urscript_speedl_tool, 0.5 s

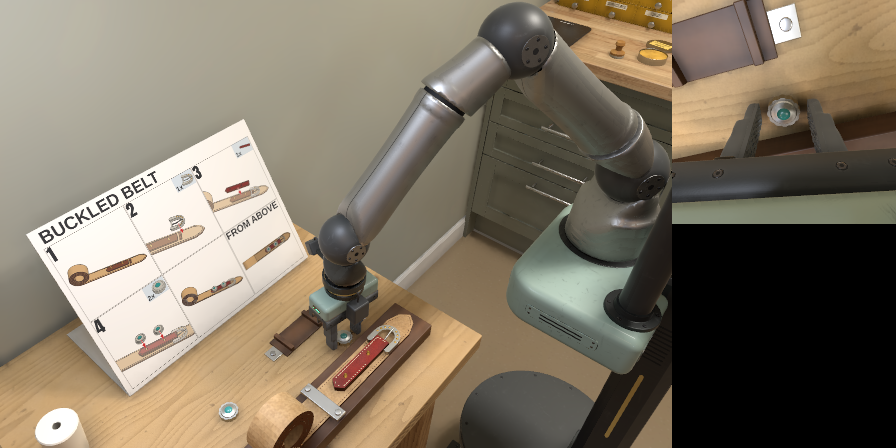R 12 803 633, 0 100 0, 77 0 63, 43. Camera 818, 0 66 75, 100 0 0

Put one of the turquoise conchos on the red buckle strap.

speedl(in_tool([0.000, 0.000, 0.003, 0.00, 0.00, 0.00]), a=5)
rq_move(248)
